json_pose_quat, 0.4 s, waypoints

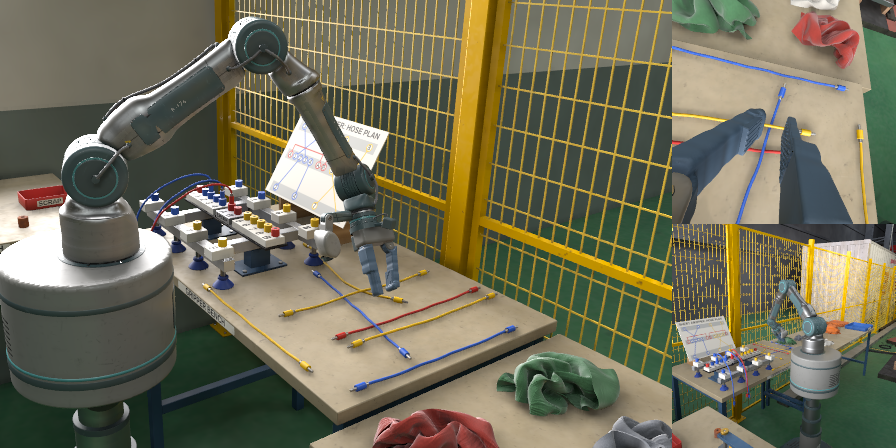R 573 -231 961, -2 -58 -81, -100 -3 5, 24. Base. Camera -146 -1365 1599, 44 83 -34, 89 -46 4
{"arm": {"position": [0.573, -0.231, 0.961], "rotation": [0.230, 0.688, -0.658, 0.202], "gripper": 0.024}, "base": [0.000, 0.000, 0.000]}

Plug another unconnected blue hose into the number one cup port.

{"arm": {"position": [0.575, -0.255, 0.956], "rotation": [0.217, 0.674, -0.671, 0.219]}}
